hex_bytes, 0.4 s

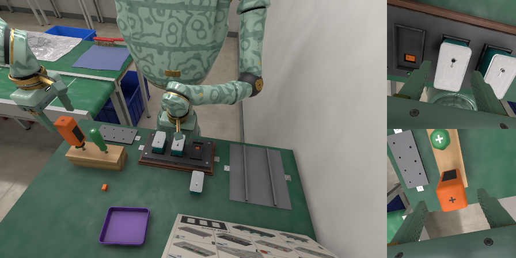R -373 396 362, -1 100 0, -13 0 -99, 74. L -28 536 398, 0 100 1, -99 0 15, 60. Base. Camera 636, 4 76 64, 100 -5 0

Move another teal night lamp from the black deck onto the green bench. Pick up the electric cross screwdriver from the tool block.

80D7FDAE57F37FB7F153C80480398E7F880B7F074A800800800
